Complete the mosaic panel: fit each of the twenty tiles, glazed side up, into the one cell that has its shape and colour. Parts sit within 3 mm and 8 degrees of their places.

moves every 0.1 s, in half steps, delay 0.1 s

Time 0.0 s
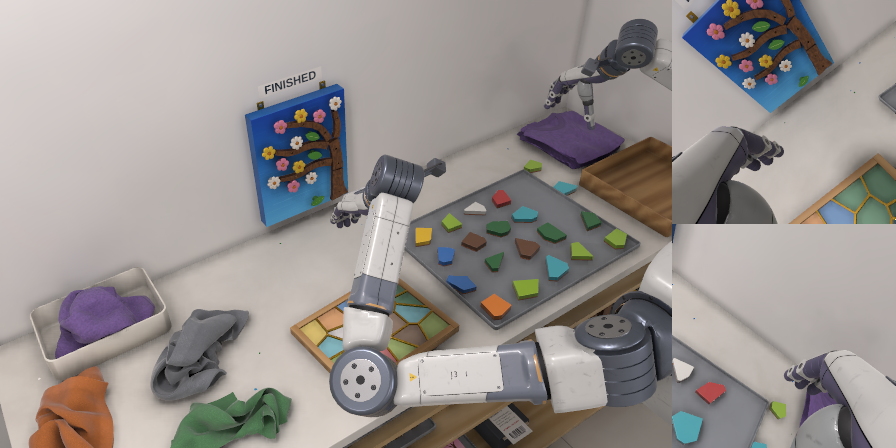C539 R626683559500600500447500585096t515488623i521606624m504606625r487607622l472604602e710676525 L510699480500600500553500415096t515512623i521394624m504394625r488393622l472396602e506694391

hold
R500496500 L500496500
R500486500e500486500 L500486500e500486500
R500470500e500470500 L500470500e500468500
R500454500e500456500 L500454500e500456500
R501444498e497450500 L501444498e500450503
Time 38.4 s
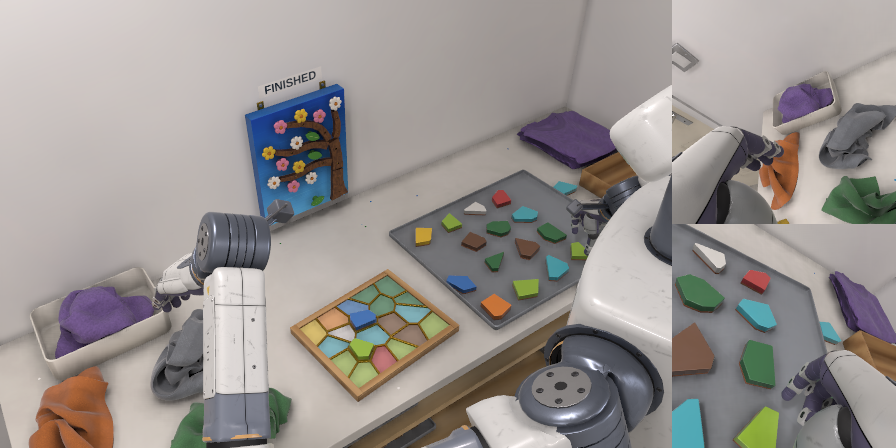C539 R634745523499600500492500600038t515510625i515583626m506543575r490540566l479539559e694640479 L450668404500600500579500438096t515512623i521394624m504394625r488393622l472396602e476663318

hold
hold
hold
hold
hold
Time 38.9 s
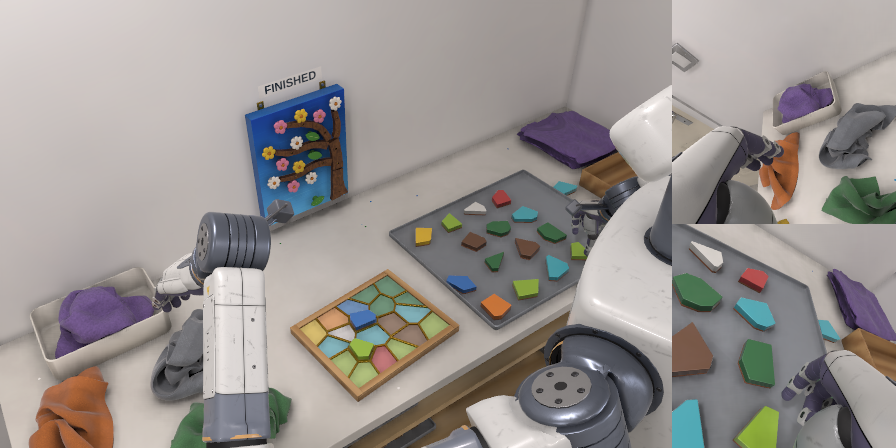C539 R634745523499600501493499600038t515510625i515583626m506543575r490540566l479539559e694640479 L450668404500600500579500438096t515512623i521394624m504394625r488393622l472396602e476663318

R497500500
hold
hold
hold
R502518501498498499500
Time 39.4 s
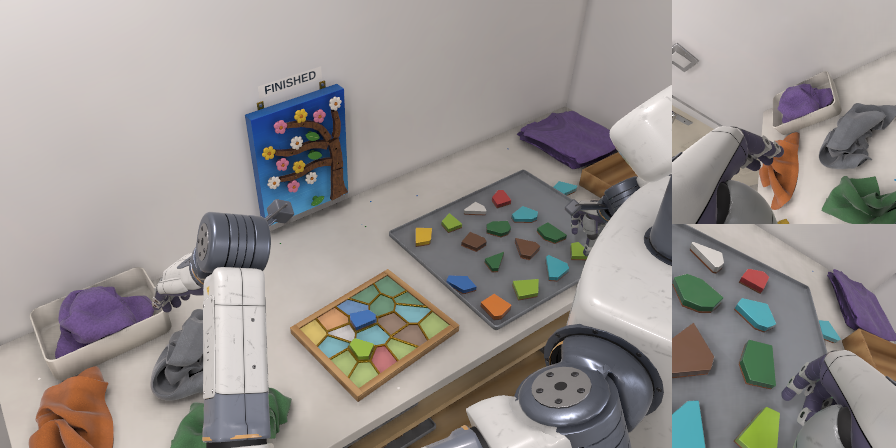C539 R633745523499600501493499600038t515510625i515583626m506543575r490540566l479539559e694640479 L450668404500600500579500438096t515512623i521394624m504394625r488393622l472396602e476663318

R502532501
R500536500
R500526500
R501514498
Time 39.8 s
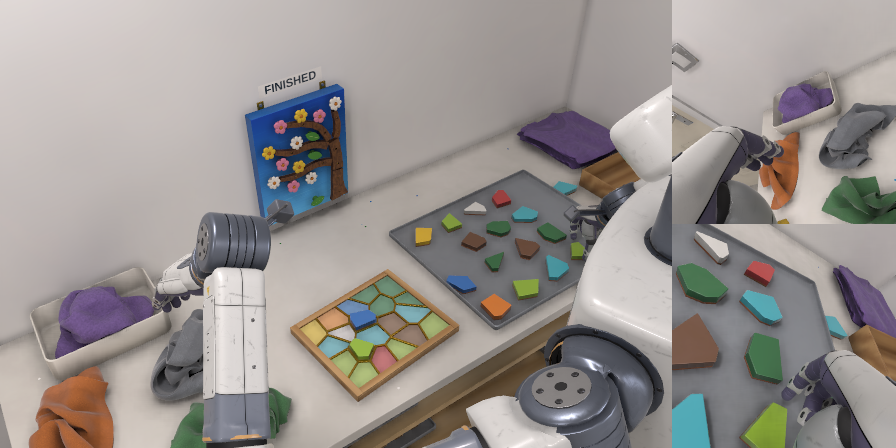C539 R633750523500600500492500600038t515510625i515583626m506543575r490540566l479539559e691642483 L450668404500600500579500438096t515512623i521394624m504394625r488393622l472396602e476663318

hold
hold
R500500500t500504500i500495500
hold
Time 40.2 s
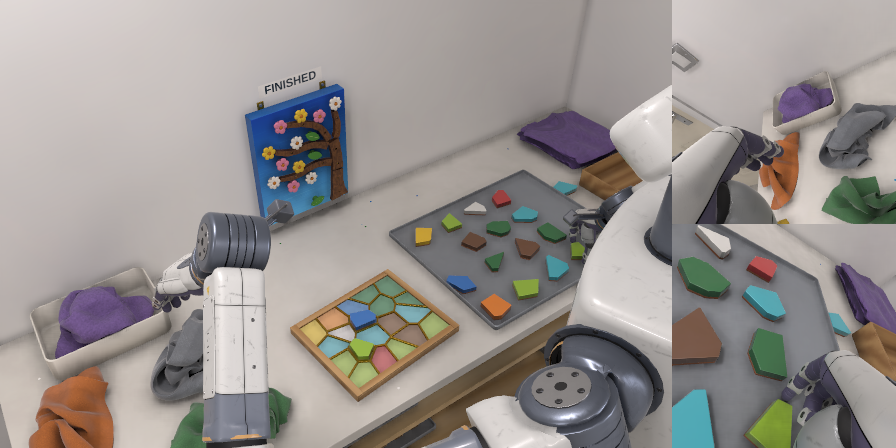C539 R634751523500600500492500600038t515511625i515583626m506543575r490540566l479539559e690642483 L450667404500600500579500438096t515512623i521394624m504394625r488393622l472396602e476663318

Rt500504500
Rt500504500i500495500
Ri500495500
Rt500504500i500495500
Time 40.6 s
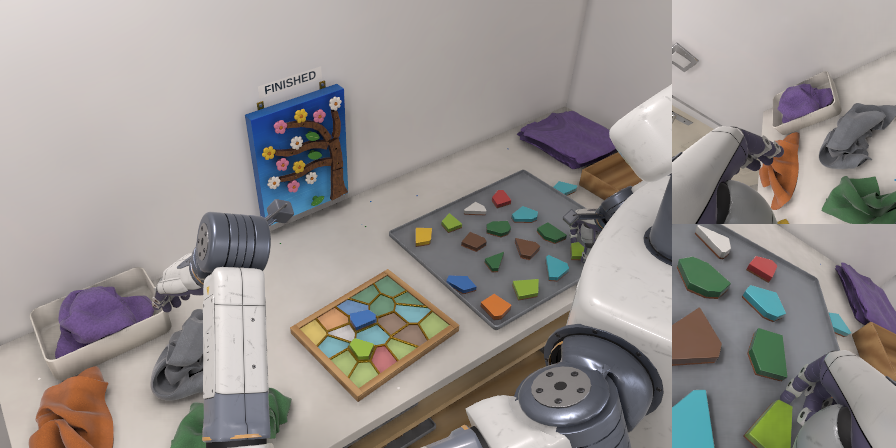C539 R634752523500600500492500600030t515515625i515577626m506543575r490540566l479539559e690642483 L450668404500600500579500438096t515512623i521394624m504394625r488393622l472396602e476663318

Rt500503499i500497499m500500499
Rt500508499i500493499m500500497r500500498l500500499
Rt501512498i501489498r500500497l501500497
Rm500500497
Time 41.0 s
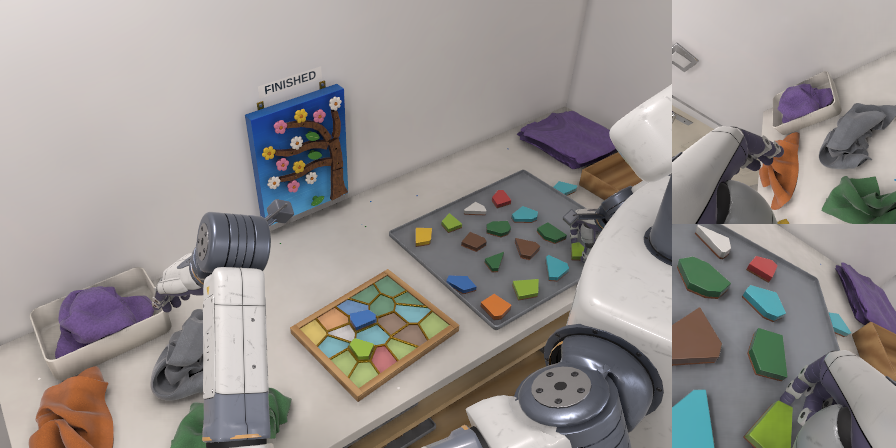C539 R634752523500600500492500600028t515516624i515576625m506543572r490540564l479539558e690642483 L450668404500600500579500438096t515512623i521394624m504394625r488393622l472396602e476663318

R500498500t501513498i502488498m500500497r500500497
R500488500m500500497r500500497l500500498
R497474498m500500497l500500498
R483456489500494500500m500500497r500500497l500500498
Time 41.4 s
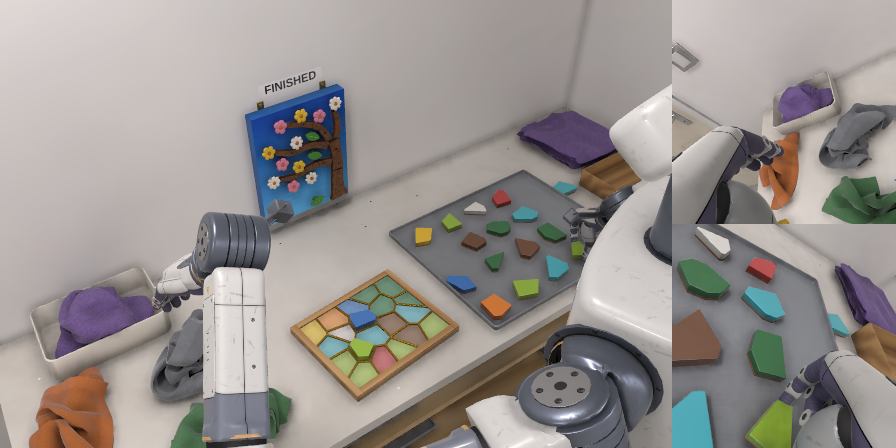C539 R633749523500600500492500600028t515517624i516576625m506544569r490540561l479540555e692642482 L450668404500600500579500438096t515512623i521394624m504394625r488393622l472396602e476663318

R466446479500488500500m500500497l500501498
R440452463500484500500m500500497r500501497l500501498
R417470450500484500500
R405486443500484500500m500501498l500501498
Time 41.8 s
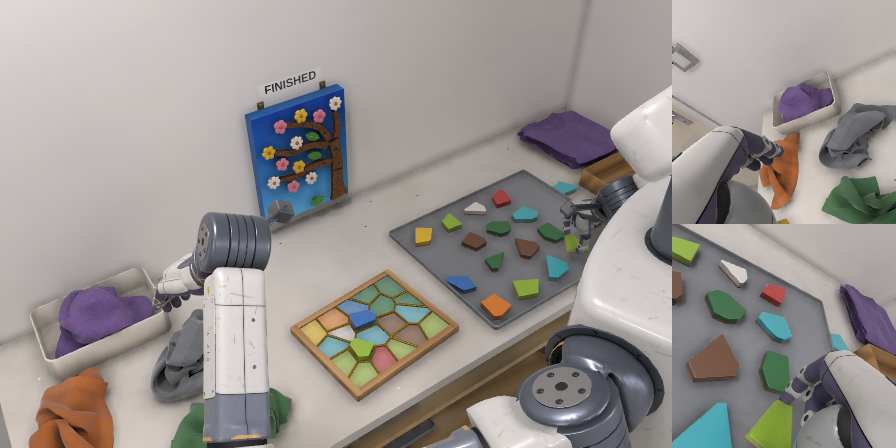C539 R623740516500600500482500598028t515517624i516576625m506544565r490541558l479541553e692640481 L450667404500600500579500438096t515512623i521394624m504394625r488393622l472396602e476663318

R403496442500484500500i500487498m500501498r499501499
R402500441500484500500
R404502440500484500500
R403500439500482500500r500501499
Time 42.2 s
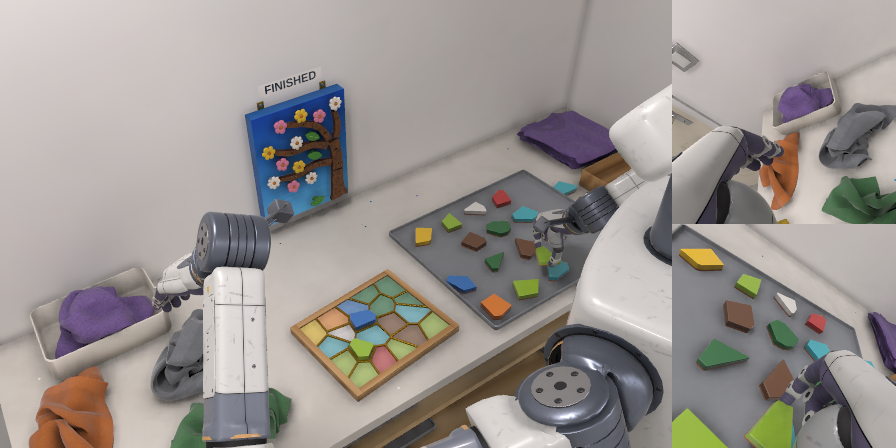C539 R603740504500600500471500596028t515517624i515575625m506545563r490542557l478541551e679647494 L450667404500600500579500438096t515512623i521394624m504394625r488393622l472396602e476663318

R406500442498484499500
R402500441498484499500
R402500441500484500500e384538554
R404500440499484502500
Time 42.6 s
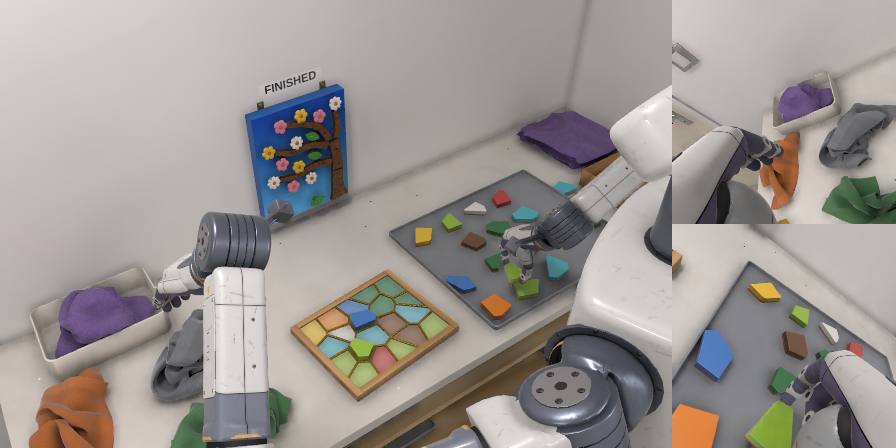C539 R583740492501600500461500592028t515517624i514575625m506545563r490542556l478541551e659655506 L450668404500600500579500438096t515512623i521394624m504394625r488393622l472396602e476663318

R405498443499484502500
R404500440500484500500
R404500440500484500500e374528515
R402500441500482500500
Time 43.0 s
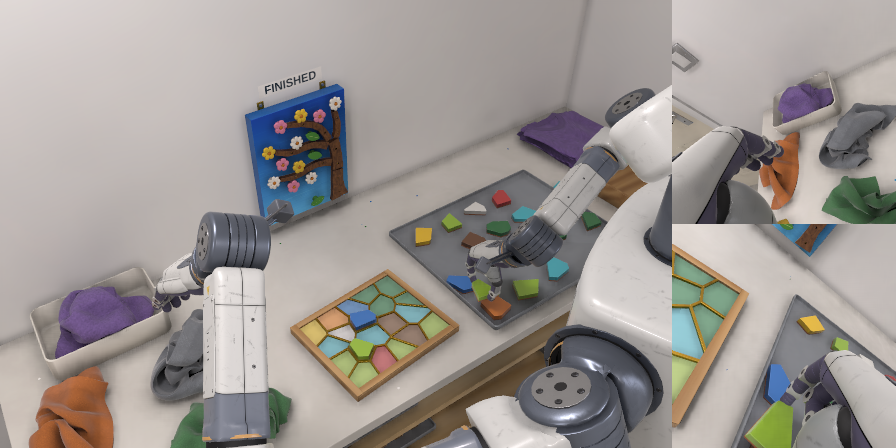C539 R564740480500600500450500587028t515517624i514575625m506545563r490542556l478541551e634662511 L450667404500600500579500438096t515512623i521394624m504394625r488393622l472396602e476663318

R405500443500484500500
R404500440500484500500
R404500440500484500500e391522481
R403500442500484500500e390512475
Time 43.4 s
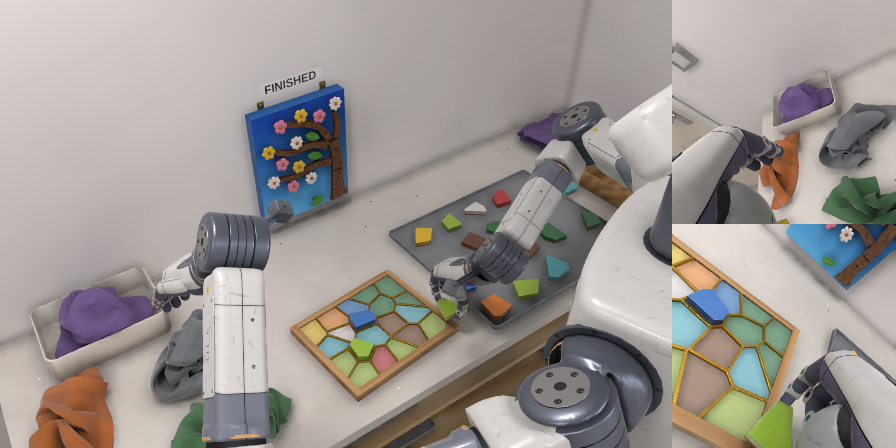C539 R545740468501600500441500581028t515517624i514575625m506545563r490542556l478541551e611667509 L450668404500600500579500438096t515512623i521394624m504394625r488393622l472396602e476663318

R406502442499484502500e399510470
R414508445499484502500e415510469
R428512456500484500500t500512498
R451516469500484500500
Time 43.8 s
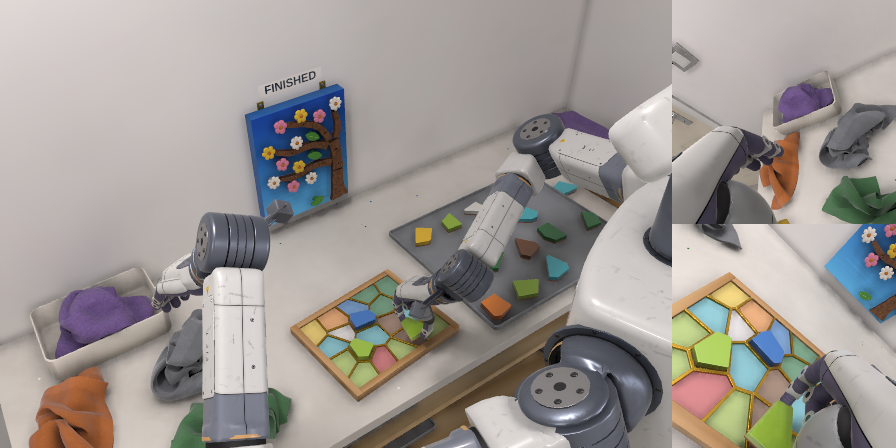C539 R527741458501600500432501573028t515517624i515575625m506545563r490542556l478541551e592669503 L450668404500600500579500438096t515512623i521394624m504394625r488393622l472396602e476663318

R474516485499486502500
R489512494500490503500
hold
R498502499500498500500
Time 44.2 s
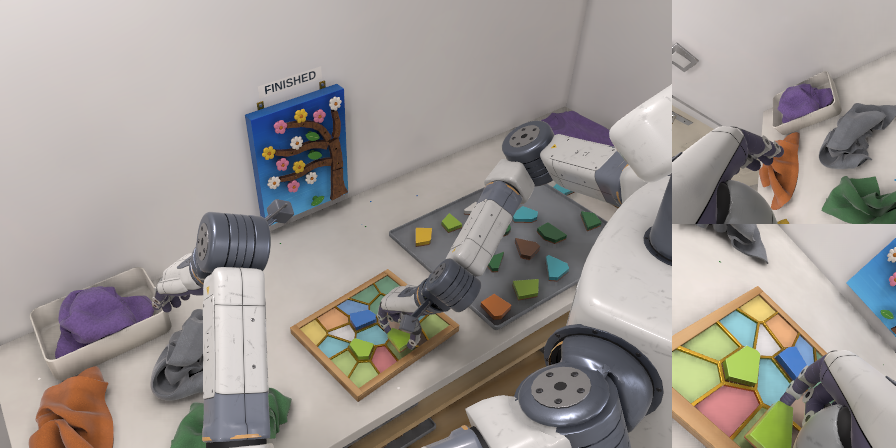C539 R523744455500600500427500568028t515517624i515575625m506545563r490542556l478541551e590670501 L450667404500600500579500438096t515512623i521394624m504394625r488393622l472396602e476663318

hold
R500500500
hold
hold
hold
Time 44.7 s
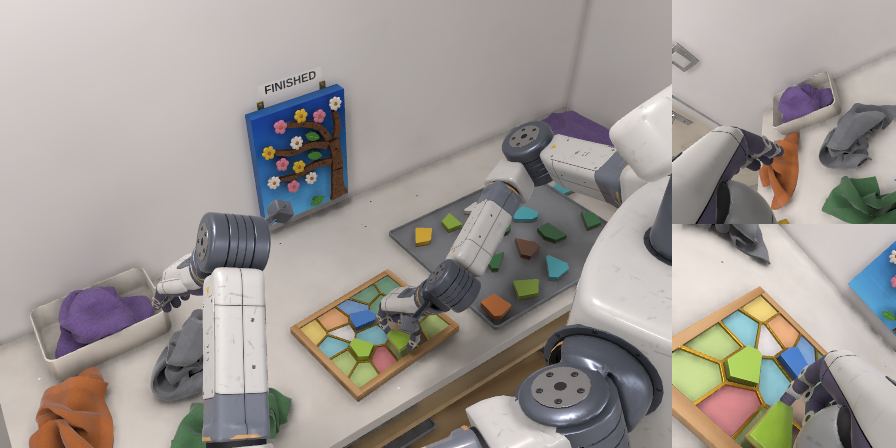C539 R523744455500600500427500568028t515517624i515575625m506545563r490542556l478541551e590670501 L450668404500600500579500438096t515512623i521394624m504394625r488393622l472396602e476663318

R499512502
R497524500502498501500
R498526499
R500516500t500509499i502491499
Rt500503500i501497500
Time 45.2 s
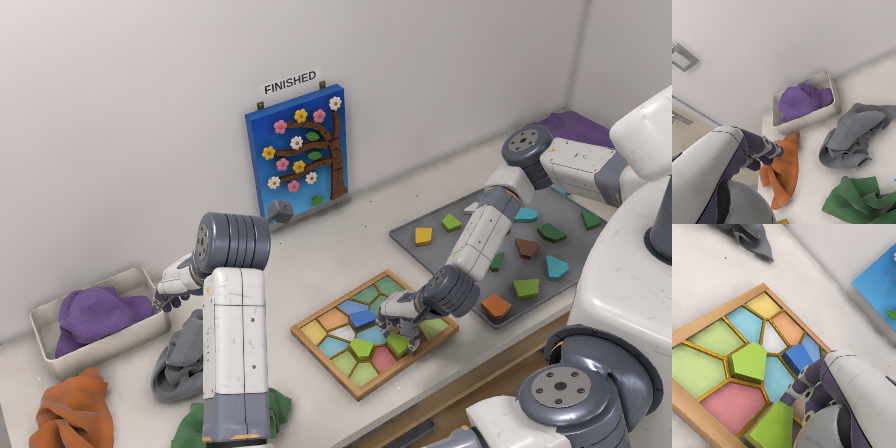C539 R523748455500600501426499567028t515517624i515575625m506545563r490542556l478541551e590673501 L450668404500600500579500438096t515512623i521394624m504394625r488393622l472396602e476663318

Rt500499500i500501500
R500502500t500497500i499503500
Rt500495500i499505500
hold
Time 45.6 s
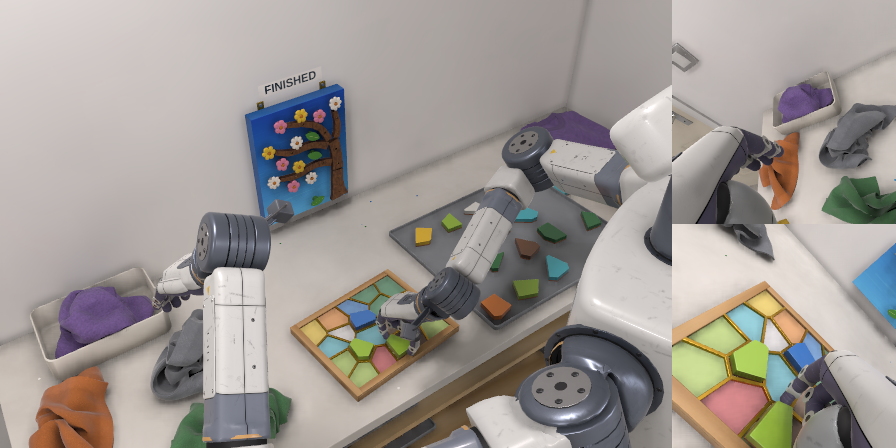C539 R523748455500600501426499567032t515514624i515578626m506545563r490542556l478541551e590673501 L450667404500600500579500438096t515512623i521394624m504394625r488393622l472396602e476663318

Rt500498500i500503500m500499503r500499502l500499502
Rm500500506r500497503l500499504
R500498500m500498507r500498506l500499503
R500488500m500500506r500499504l501499505
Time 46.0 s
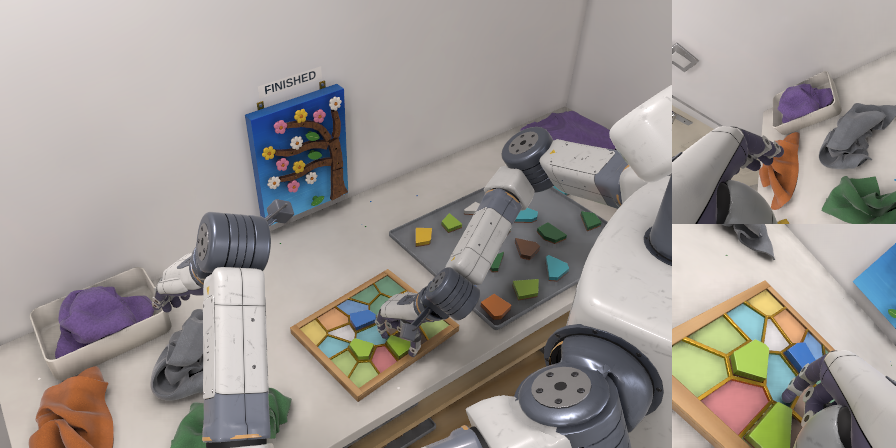C539 R523748455500600501426499567036t515511624i514581626m506544567r490540559l478540554e590673501 L450668404500600500579500438096t515512623i521394624m504394625r488393622l472396602e476663318

R503474502500502500500m500500505r500500503l501499504
R518462516500510500500t500501500r500500502l501499504e515476517
R538460532500518500500m500500502r500500502e533476523
R561470552500528500500m500500501r500500502e555478530
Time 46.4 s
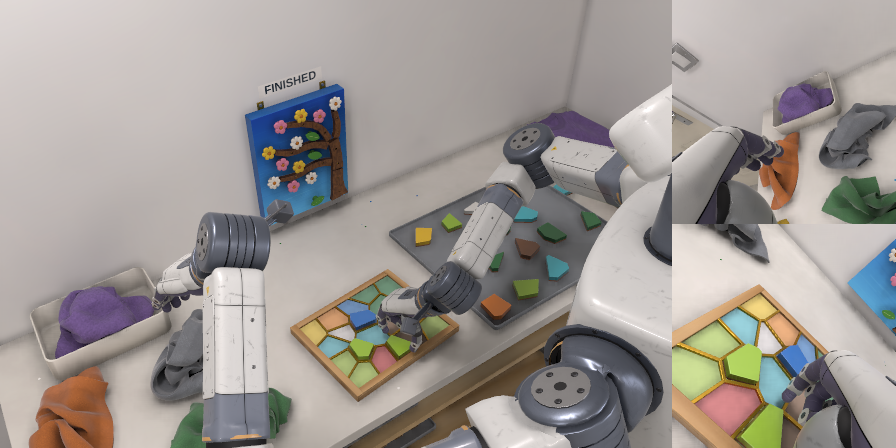C539 R525743457500600501429499571036t515512624i514582626m506544573r490540563l479539559e593670503 L450668404500600500579500438096t515512623i521394624m504394625r488393622l472396602e476663318

R578484566500534500500r500500502e572484531
R586494572500538500500r500500502
R586498572500538500500
R584500571500536500500
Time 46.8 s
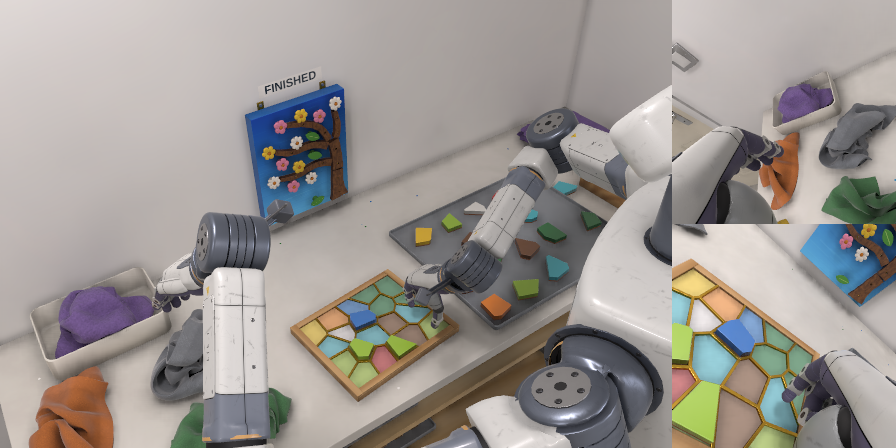C539 R541740470499600500448499585036t515512624i514582626m506543574r490540566l479539559e610667509 L450667404500600500579500438096t515512623i521394624m504394625r488393622l472396602e476663318

R586500572501536498500e589484516
R586500572501538498500e583478511
R586500572498538499500
R585500574500538500500
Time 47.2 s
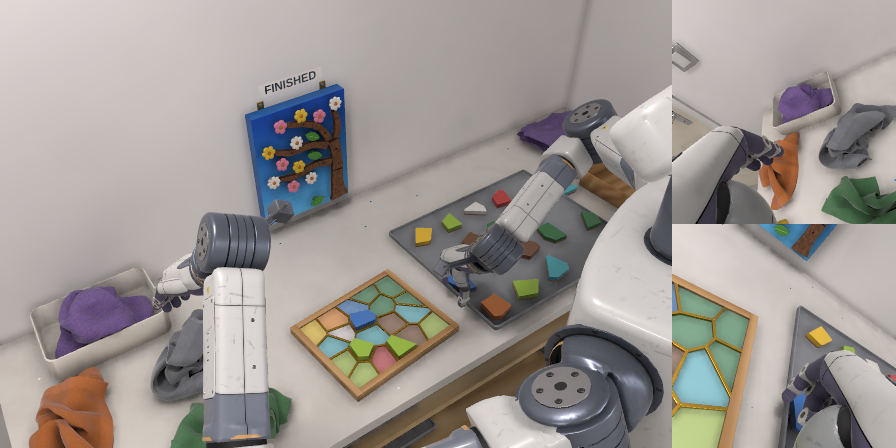C539 R558740485500600500472499596035t515512624i514582626m506544574r490540566l479539559e628664511 L450668404500600500579500438096t515512623i521394624m504394625r488393622l472396602e476663318

R584500571500538500500
R586502572501538498500
R586500572500538500500e578470488
R584500571500536500500
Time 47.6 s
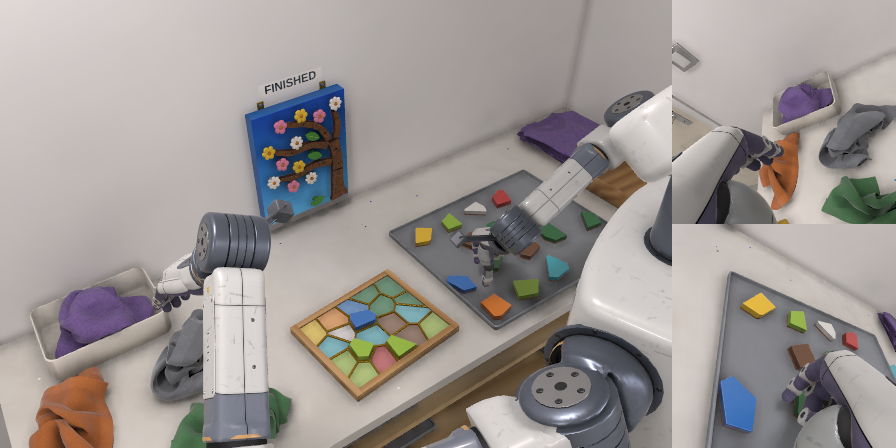C539 R575740500500600500498500600035t515512624i514582626m506544574r490540566l479539559e646659510 L450667404500600500579500438096t515512623i521394624m504394625r488393622l472396602e476663318

R585500574500536500500
R586500572501538498500
R586500572501538498500
R586500572500538500500
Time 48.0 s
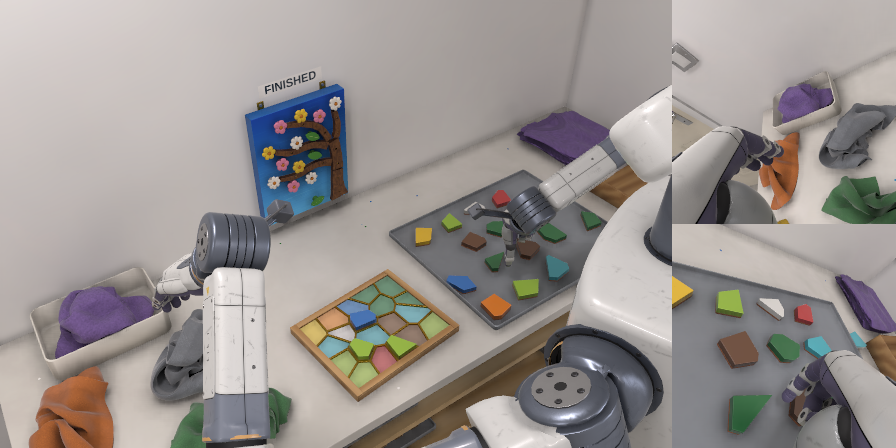C539 R593740514500600500524500597035t515512624i514582626m506544574r490540566l479539559e661654505 L450667404500600500579500438096t515512623i521394624m504394625r488393622l472396602e476663318

R585500574500538500500
R583500573500538500500
R583504570501536498500
R576512565501536498500
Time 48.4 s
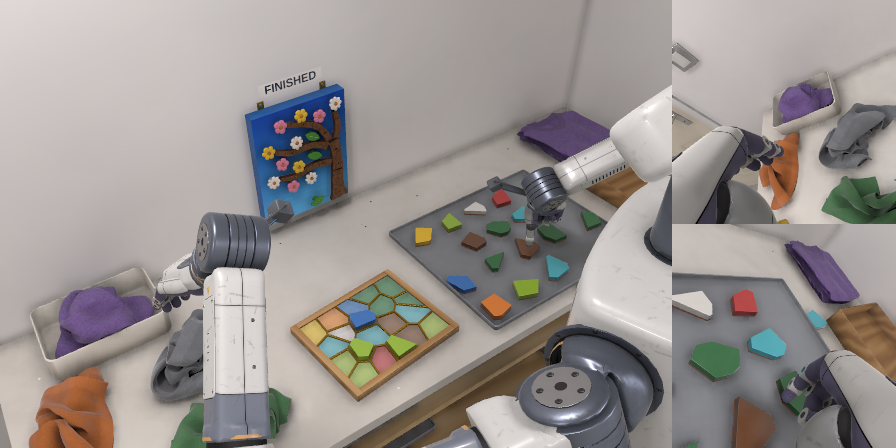C539 R610740529500600500549500587035t515512624i514582626m506544574r490540566l479539559e670650501 L450668404500600500579500438096t515512623i521394624m504394625r488393622l472396602e476663318

R564518555500536500500
R541522535500532500500
R524522518500526500500
R508516506501514498500
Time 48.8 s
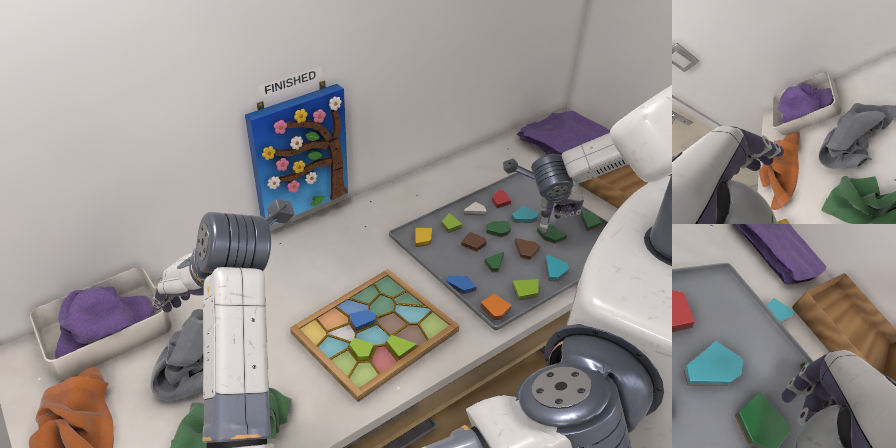C539 R621744539500600500568500574035t515512624i514582626m506544574r490540566l479539559e670650500 L450667404500600500579500438096t515512623i521394624m504394625r488393622l472396602e476663318

hold
hold
hold
R499516502499500502500
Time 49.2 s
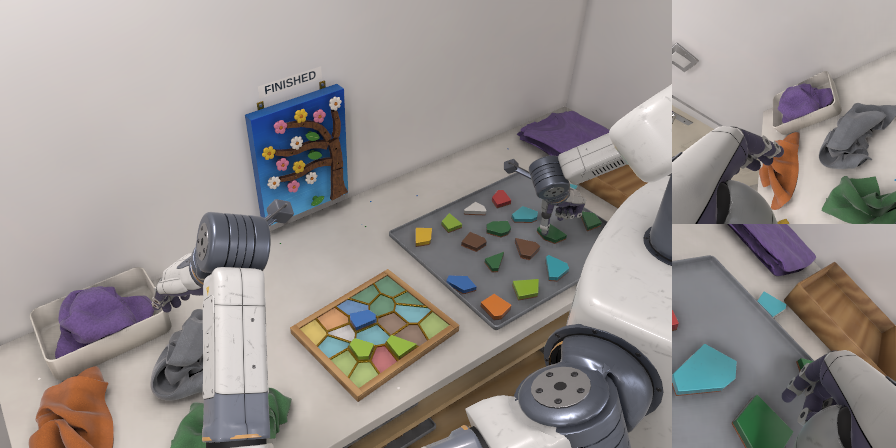C539 R622745539500600501571499571035t515512624i514582626m506544574r490540566l479539559e669651501 L450668404500600500579500438096t515512623i521394624m504394625r488393622l472396602e476663318

R499532502
R499536502
R500526500
R500514500
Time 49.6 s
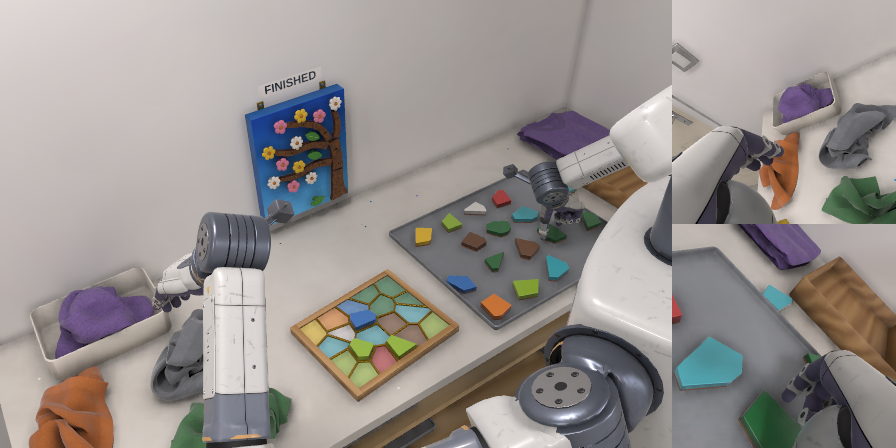C539 R621751539500600500571500571035t515512624i514582626m506544574r490540566l479539559e667653502 L450668404500600500579500438096t515512623i521394624m504394625r488393622l472396602e476663318

hold
hold
Rt500505500i500495500
hold
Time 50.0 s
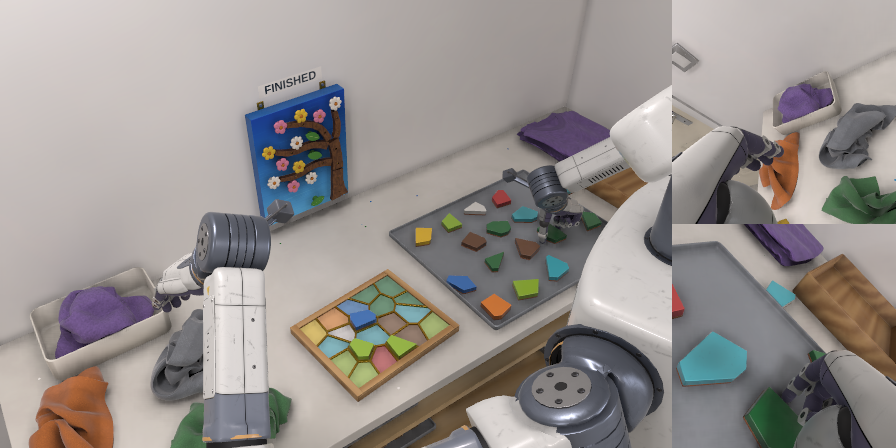C539 R622752539500600500571500571035t515512624i514581626m506544574r490540566l479539559e667653502 L450667404500600500579500438096t515512623i521394624m504394625r488393622l472396602e476663318

Ri500495500
Rt500504500i500494500
Rt500504500i500494500
Rt500499500i500499500
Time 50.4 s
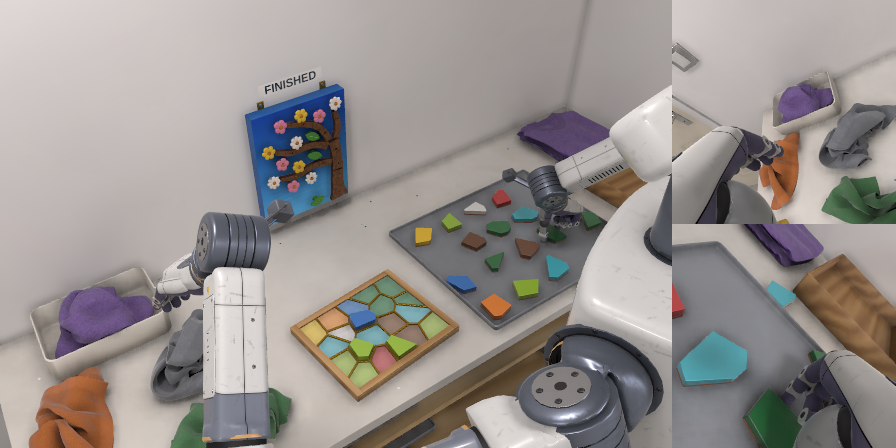C539 R622752539500600500571500571027t515517624i514575626m506544574r490540566l479539559e667653502 L450668404500600500579500438096t515512623i521394624m504394625r488393622l472396602e476663318

Rt500503499i501495499
Rt501508499i502491498m500500498r500501498l500501498
R500498500t501512498i502488498m500500497r500500497l501500497
R500486500m500500497r500500497l501500497
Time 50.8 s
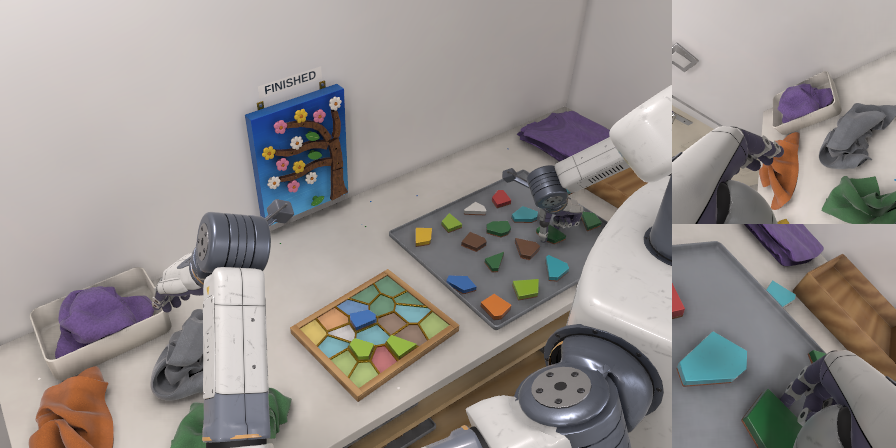C539 R622752539500600500571500571026t515517624i515573625m506544573r490540565l479539558e667653502 L450668404500600500579500438096t515512623i521394624m504394625r488393622l472396602e476663318

R498472499t501513498m500500497r500500497l501500498
R482456494m500500497r500500497l500500498
R462446483i501489498m500500497r500500497l500500498
R430452473500498500500e472500516
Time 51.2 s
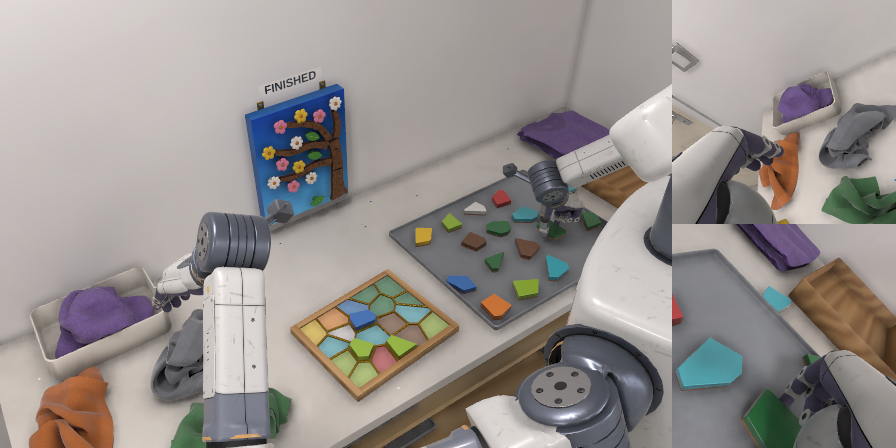C539 R619745539500600500571500571025t515518624i516574625m506544569r490540561l479539555e668651502 L450667404500600500579500438096t515512623i521394624m504394625r488393622l472396602e476663318

R408470461m500500497r500501497l500501498e445508528
R395486459500496500500
R394496457
R394500457498498499500m500500497r500501498l500501498
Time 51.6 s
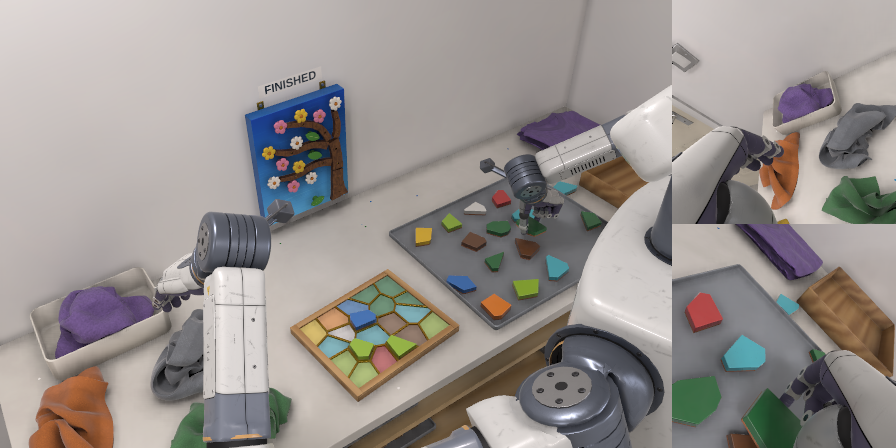C539 R601740531499600500569500572025t515518624i515574625m506544566r490541558l479540553e655654508 L450668404500600500579500438096t515512623i521394624m504394625r488393622l472396602e476663318

R393500455498498499500
R393500455500498500500e398522520
R395500456500498500500m500501499r499501499l500501499e398518514
R394500457500498500500e395518507
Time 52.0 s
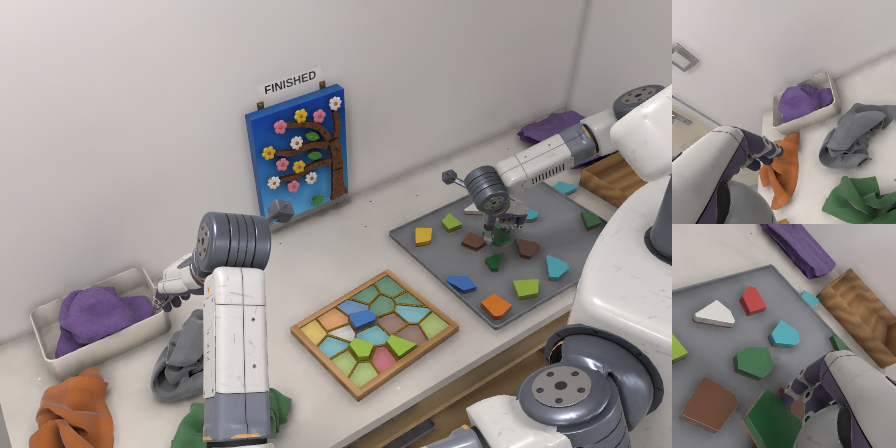C539 R580740522500600500569500573025t515518624i515574625m506544563r490541556l478541551e635659512 L450668404500600500579500438096t515512623i521394624m504394625r488393622l472396602e476663318

R392500456
R392500456500496500500
R393500455
R393500455
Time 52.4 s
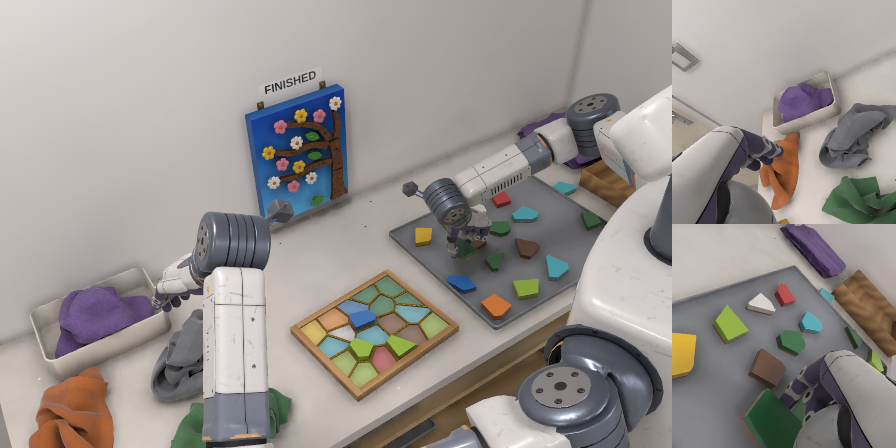C539 R558740513500600500567500574026t515518624i515574625m506545563r490542556l478542551e613664510 L450667404500600500579500438096t515512623i521394624m504394625r488393622l472396602e476663318

R395500456500498503500t502512499r500501500e397514473
R394500457e396508467
R395500459500496500500
R405508459500496500500
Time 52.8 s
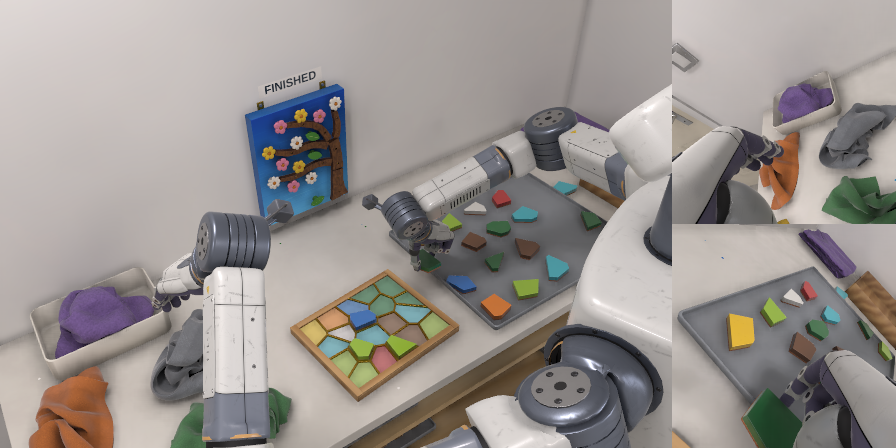C539 R537740505500600500566500575026t516518625i515574625m506545563r490543556l478542551e593667504 L450668404500600500579500438096t515512623i521394624m504394625r488393622l472396602e476663318

R419514464
R446518478
R469518488500498500500
R488512496
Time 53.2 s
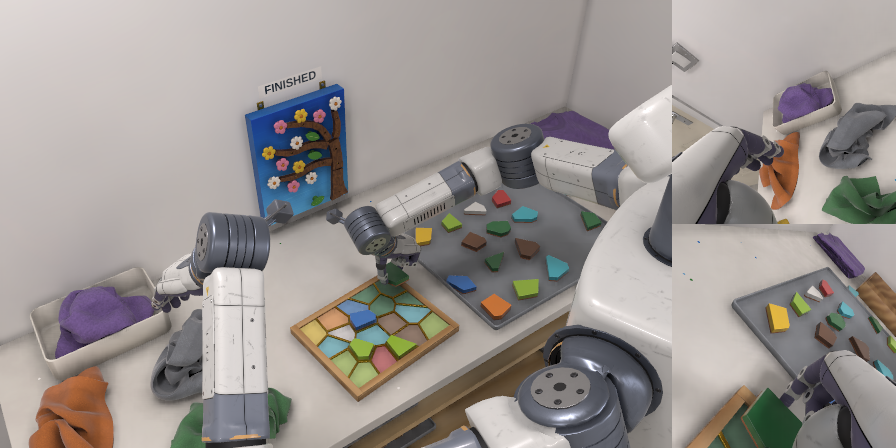C539 R522743498500600500565500576026t516518625i515574625m506545563r490543556l478542551e581670496 L450668404500600500579500438096t515512623i521394624m504394625r488393622l472396602e476663318

hold
hold
hold
R504512501500498503500
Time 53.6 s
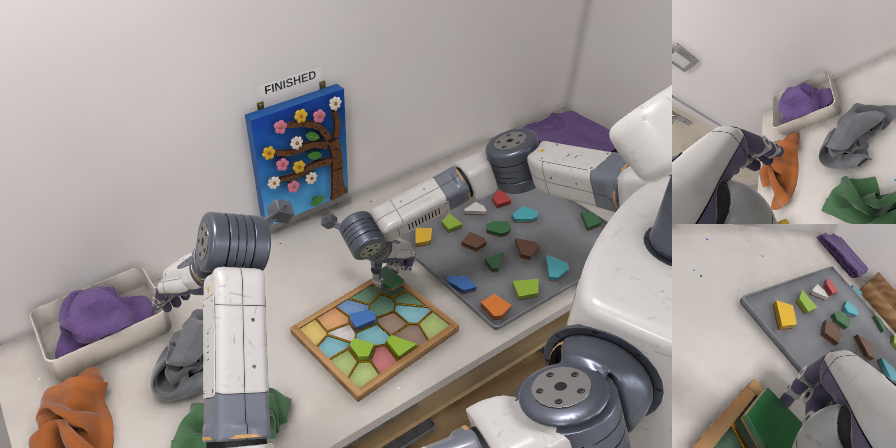C539 R521744498500600500565500576026t516518625i515574625m506545563r490543556l478542551e580670496 L450668404500600500579500438096t515512623i521394624m504394625r488393622l472396602e476663318

R506524499
R506526499
R500516500t500509499i500491499
Rt500503500i500497500
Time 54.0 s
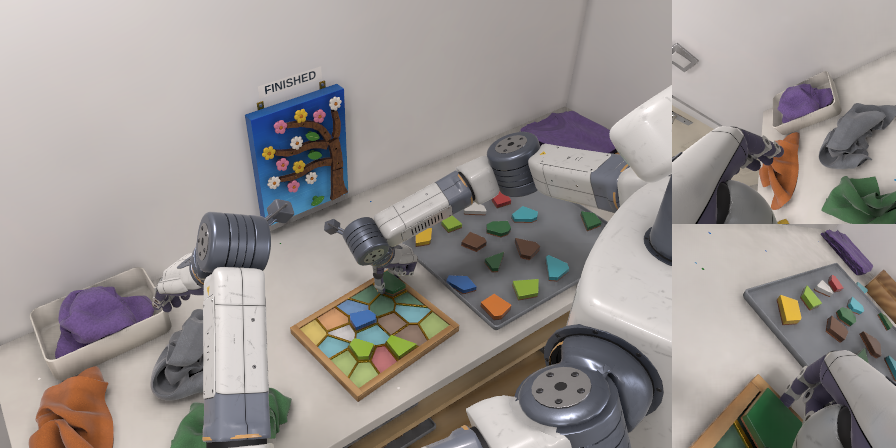C539 R522748498499600500564501577026t516518625i515574625m506545563r490543556l478542551e581673496 L450668404500600500579500438096t515512623i521394624m504394625r488393622l472396602e476663318

R500502500t500499500i500501500
Rt500497500i501503500
Rt500495500i500505500
R500500500i500505500m500499505r500500503l500498504
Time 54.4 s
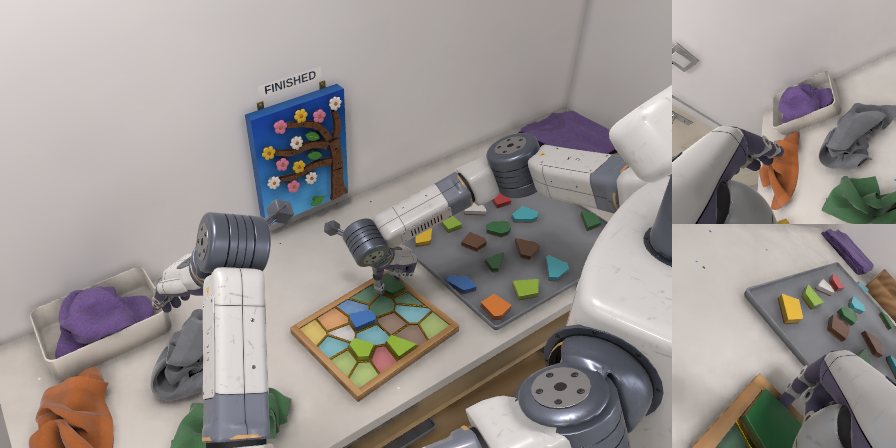C539 R522748498499600500564501577031t516515625i515577626m506545563r490543556l478542551e581673496 L450668404500600500579500438096t515512623i521394624m504394625r488393622l472396602e476663318

Ri500503500m500498507r500499504l500499503
Rt499500500m500499509r500498507l501498506
R500498500m500500506l501500503
R500488500m500501504r500500503l500500503
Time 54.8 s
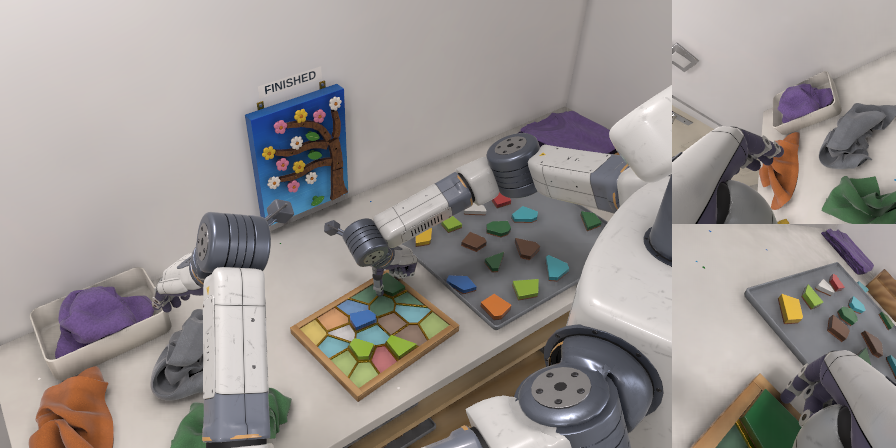C539 R522748498499600500564501577033t515513625i515580626m506543572r490541563l478540556e581673496 L450668404500600500579500438096t515512623i521394624m504394625r488393622l472396602e476663318

R504476501r500500502l500500502e503480510
R524462508501496498500m500500502r500500502
R550458517501492498500t500494500i500506500
R580470527500490500500l501500501
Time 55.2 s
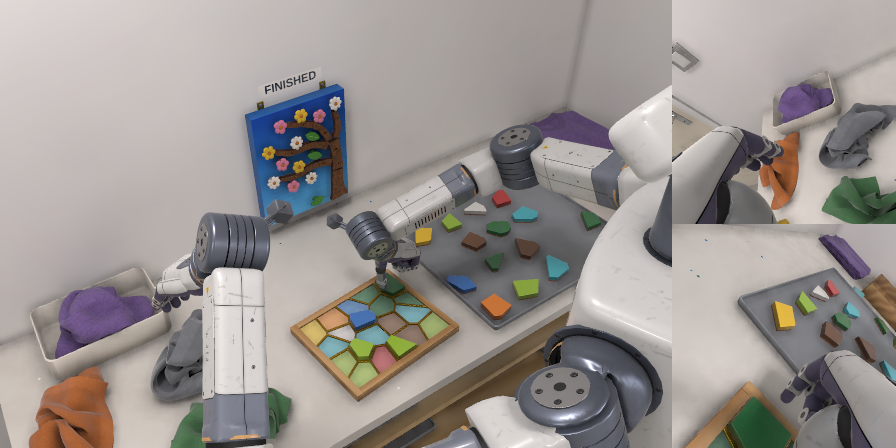C539 R526742499500600501562500579035t515512625i515581626m506543574r490541565l478540558e586668500 L450668404500600500579500438096t515512623i521394624m504394625r488393622l472396602e476663318

R600484535499490502500r500499501
R610496538498490499500l500499501
R610500538498490499500l500499501e607478535
R608500537500490500500e607474528
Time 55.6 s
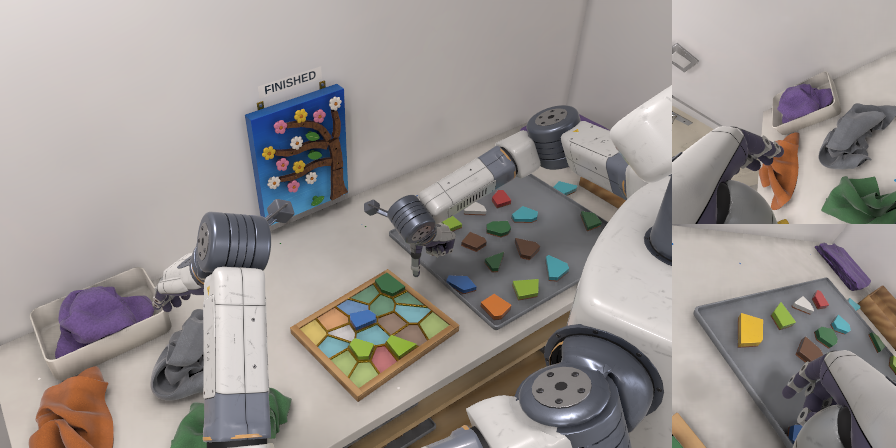C539 R547740507499600500556500583042t515507625i515586626m506543574r490540566l478539559e607664509 L450667404500600500579500438096t515512623i521394624m504394625r488393622l472396602e476663318

R608498537500490500500
R608500537501490498500
R610500538501490498500
R612500539500490500500
